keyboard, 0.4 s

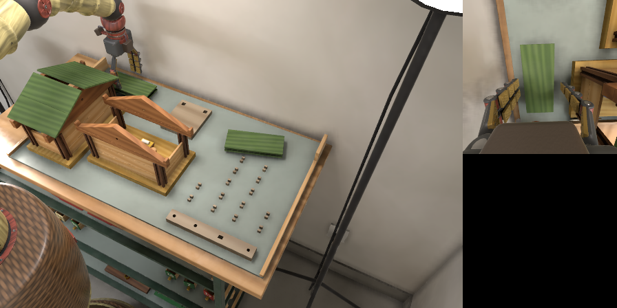R -378 946 1144, 0 100 -1, -45 -1 -89, 94. Base. Camera 1025, 0 77 63, 100 0 0

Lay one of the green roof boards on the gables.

> f8
